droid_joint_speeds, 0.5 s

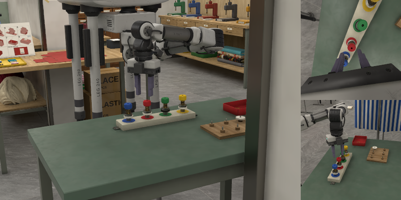R joints -38 100 73 121 73 99 152, 599 -157 122, 1 0 -100, 84 54 0, 39. Torso joints 575. Base. Camera 1895 -847 500, -84 46 -27, 49 87 -3

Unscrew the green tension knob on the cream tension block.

[-0.42, -0.11, -0.01, 0.13, 0.06, 0.03, 0.07, 0.64, 0.000, 0.000, 0.000, 0.000]
